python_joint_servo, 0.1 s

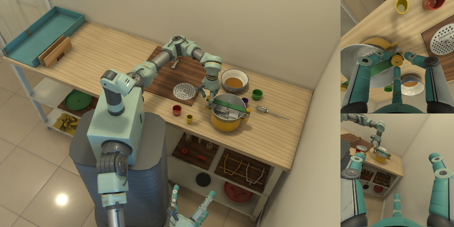R joints 23 61 30 108 -76 98 -148, 380 -344 397, 37 92 -10, 93 -37 -4, 142, tips 0 -82 147, 71 41 147, -71 41 147. L joints 83 65 -70 118 -134 131 166, 410 341 155, 0 0 -100, -94 33 0, 37, tips 0 26 147, 23 -13 147, -23 -14 147. Torso joints 352. Base. Camera 358 -790 1421, -9 62 -78, 99 12 -2
right.servo_j([0.395, 1.067, 0.525, 1.879, -1.330, 1.709, -2.580])
right.gripper.move(0.142)
right.move_thumb(0.000, -0.082, 0.147)
right.move_index(0.071, 0.041, 0.147)
right.move_middle(-0.071, 0.041, 0.147)
left.servo_j([1.448, 1.136, -1.217, 2.052, -2.331, 2.280, 2.892])
left.gripper.move(0.037)
left.move_thumb(0.000, 0.026, 0.147)
left.move_index(0.023, -0.013, 0.147)
left.move_middle(-0.023, -0.014, 0.147)
torso.move(0.352)
base.move(0.000, 0.000, 0.000)

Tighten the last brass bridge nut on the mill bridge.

left.servo_j([1.451, 1.135, -1.217, 2.051, -2.331, 2.282, 2.889])
left.gripper.move(0.038)
left.move_thumb(0.000, 0.027, 0.147)
left.move_middle(-0.023, -0.014, 0.146)
